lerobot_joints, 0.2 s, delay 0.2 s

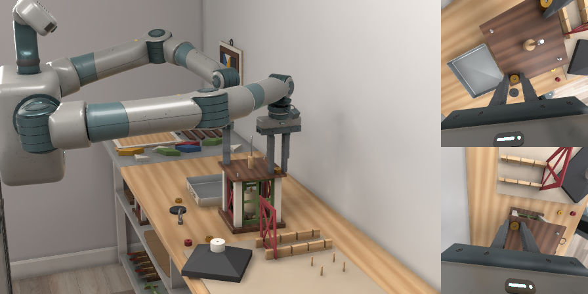R joints 95 10 -96 54 -84 89 -50, 769 -78 195, 0 0 -100, -100 -6 1, 32. L joints 104 18 -107 89 103 -78 52, 641 50 196, 0 0 -100, -27 -96 0, 32. Torso joints 734. Base. Camera 89 -1940 918, 25 92 -31, 97 -26 -1
{"right_j1.pos": 94.7, "right_j2.pos": 10.2, "right_j3.pos": -95.6, "right_j4.pos": 53.7, "right_j5.pos": -83.6, "right_j6.pos": 89.0, "right_j7.pos": -50.4, "right_grip.pos": 25, "left_j1.pos": 104.1, "left_j2.pos": 18.2, "left_j3.pos": -107.2, "left_j4.pos": 89.0, "left_j5.pos": 103.4, "left_j6.pos": -77.6, "left_j7.pos": 51.5, "left_grip.pos": 25, "t1.pos": 734.0, "forward.pos": 0.0, "left.pos": 0.0, "turn_left.pos": 0.0}

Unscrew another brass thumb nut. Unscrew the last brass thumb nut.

{"right_j1.pos": 95.3, "right_j2.pos": 10.4, "right_j3.pos": -97.0, "right_j4.pos": 54.4, "right_j5.pos": -82.4, "right_j6.pos": 88.1, "right_j7.pos": 9.8, "right_grip.pos": 25, "left_j1.pos": 101.3, "left_j2.pos": 18.9, "left_j3.pos": -102.9, "left_j4.pos": 89.0, "left_j5.pos": 100.4, "left_j6.pos": -80.9, "left_j7.pos": -6.8, "left_grip.pos": 25, "t1.pos": 734.1, "forward.pos": -0.2, "left.pos": 0.0, "turn_left.pos": 0.0}
